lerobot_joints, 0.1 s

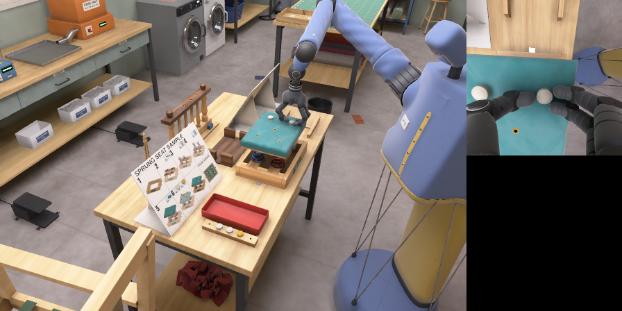R joints 136 55 -128 134 -75 18 13, 551 -327 1058, 0 -1 -100, -86 51 0, 26, tips 0 -27 158, 15 24 160, -15 20 160. Torso joints 678. Base. Camera 960 1204 1992, -7 -81 -58, -100 8 0
{"j1.pos": 135.6, "j2.pos": 55.2, "j3.pos": -128.1, "j4.pos": 133.6, "j5.pos": -74.7, "j6.pos": 18.3, "j7.pos": 13.0, "grip.pos": 17, "thumb_x.pos": 0.0, "thumb_y.pos": -26.7, "thumb_z.pos": 158.4, "index_x.pos": 15.2, "index_y.pos": 23.6, "index_z.pos": 160.2, "middle_x.pos": -15.2, "middle_y.pos": 20.3, "middle_z.pos": 160.0, "t1.pos": 677.5, "forward.pos": 0.0, "left.pos": 0.0, "turn_left.pos": 0.0}

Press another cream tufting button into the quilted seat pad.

{"j1.pos": 135.6, "j2.pos": 55.2, "j3.pos": -128.1, "j4.pos": 133.6, "j5.pos": -74.7, "j6.pos": 18.2, "j7.pos": 13.0, "grip.pos": 18, "thumb_x.pos": 0.0, "thumb_y.pos": -25.4, "thumb_z.pos": 158.4, "index_x.pos": 15.2, "index_y.pos": 23.9, "index_z.pos": 160.2, "middle_x.pos": -15.2, "middle_y.pos": 23.5, "middle_z.pos": 160.0, "t1.pos": 677.6, "forward.pos": 0.0, "left.pos": 0.0, "turn_left.pos": 0.0}
